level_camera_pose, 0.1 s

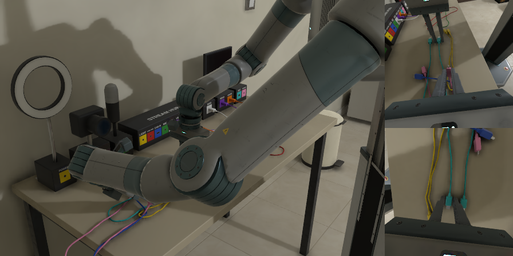R -15 651 1088, -3 100 -4, -72 0 69, 27. L -120 617 909, 45 71 53, 77 -1 -64, 15. Base. Camera 1425, 0 41 91, 100 0 0
R496663522497600496428500569027 L470654477545571553577499436015 B500500500

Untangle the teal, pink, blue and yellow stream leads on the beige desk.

R496662522497600496428500569033 L470654477545571554577499436012
